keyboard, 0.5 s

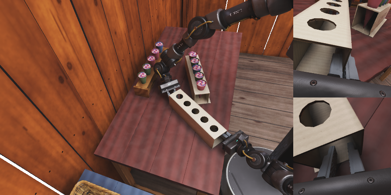R 52 881 707, 28 63 -72, -93 -1 -37, 21. L 238 856 498, -53 21 82, 85 3 53, 2. Base. Camera 899, -9 75 65, 99 12 0

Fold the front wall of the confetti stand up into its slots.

L> f11 w1 x2
